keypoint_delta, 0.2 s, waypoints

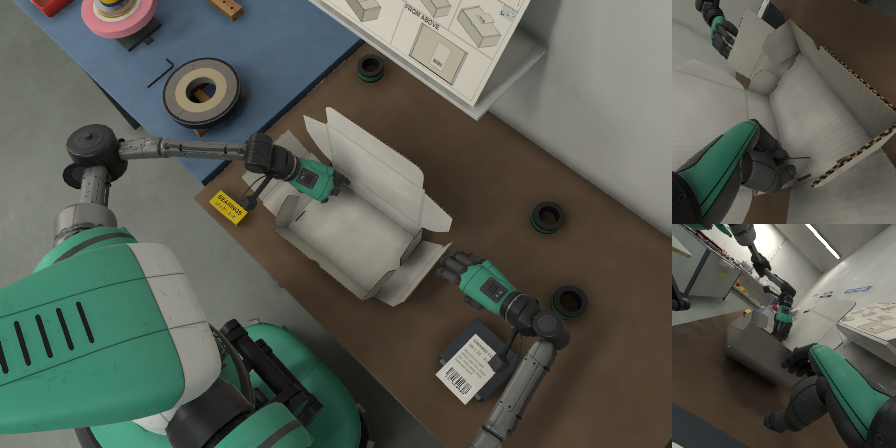R 124 1084 292, -33 88 33, -64 -47 61, 70, tips 16 4 125, 21 89 125, 4 89 126, -13 90 122, -27 92 108. L -148 1131 533, 13 93 35, -86 -7 51, 0, tips 18 -36 124, 18 -49 125, 4 -48 125, -11 -46 120, -28 -89 109. Base. Camera 1183, -10 92 37, 99 11 0

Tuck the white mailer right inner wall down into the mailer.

R455479515504502495496500499t500500500m500500500r500500500l500500500 L500504502499500500499500500t501481493i501512495m500502499r499499501l501499500
